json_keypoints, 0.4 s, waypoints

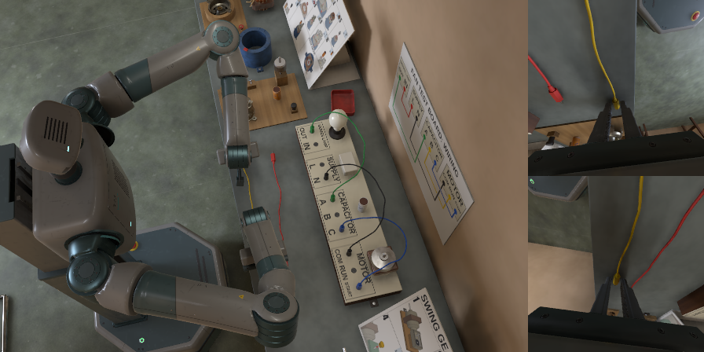R 467 -275 24, 0 -58 -82, 100 2 -1, 22. L 458 234 24, 1 57 -82, -100 1 0, 22. Base. Camera 483 -669 1555, 2 45 -89, 98 -21 -8
{"right": {"points": [466.0, -205.7, 122.2, 445.8, -275.5, 24.4, 487.4, -274.7, 24.1]}, "left": {"points": [456.7, 165.0, 121.9, 436.7, 234.0, 23.6, 478.3, 233.5, 23.6]}, "base": [0.0, 0.0, 0.000]}

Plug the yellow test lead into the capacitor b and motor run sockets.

{"right": {"points": [465.7, -205.8, 113.7, 445.7, -275.4, 15.8, 487.4, -274.6, 15.6]}, "left": {"points": [455.0, 165.1, 114.3, 435.5, 234.2, 15.9, 477.1, 233.4, 15.9]}, "base": [-0.1, 0.0, 0.000]}
